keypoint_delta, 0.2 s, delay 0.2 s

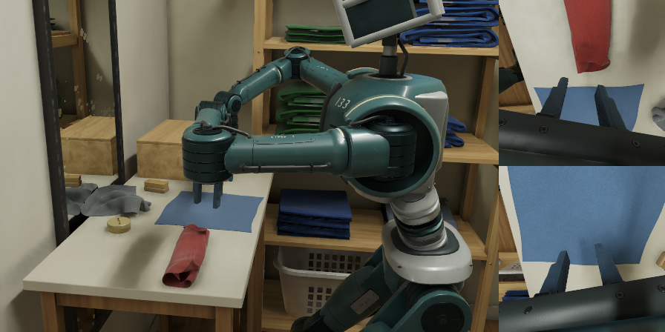R -67 464 1380, -6 100 0, -99 -6 -13, 37. L -91 445 1142, -5 100 4, -92 -6 39, 39. Base. Camera 542, 1 30 95, 100 -2 0

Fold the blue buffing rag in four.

R491516538520496493510504518 L486527556510504481517497504
